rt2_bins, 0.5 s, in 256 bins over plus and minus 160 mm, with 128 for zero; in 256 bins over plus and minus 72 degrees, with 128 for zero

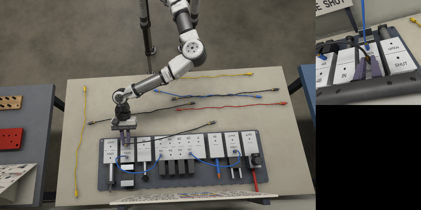R 906 -250 86, 82 0 -57, -1 -100 0, 14. Base. Camera 1088 -66 1110, -33 -3 -94, 5 100 -4

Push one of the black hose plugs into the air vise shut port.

0 128 128 112 128 128 128 255 128 128 128
